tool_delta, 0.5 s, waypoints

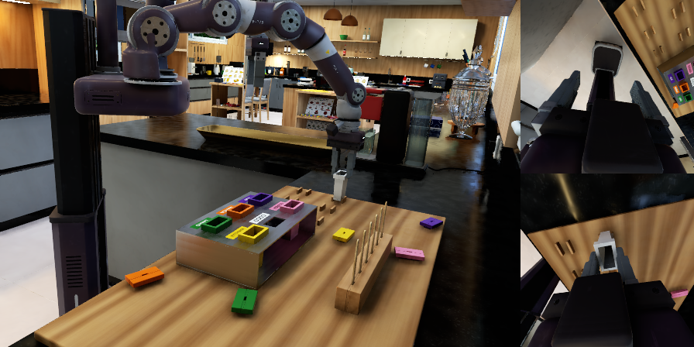R 253 302 1153, 0 100 0, 88 0 -47, 33. L -12 67 1259, 0 100 0, 21 0 -98, 94. Base. Camera 404, 1 27 96, 100 -6 0

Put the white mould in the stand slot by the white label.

R426497435500500500489 L499500500 B500500500
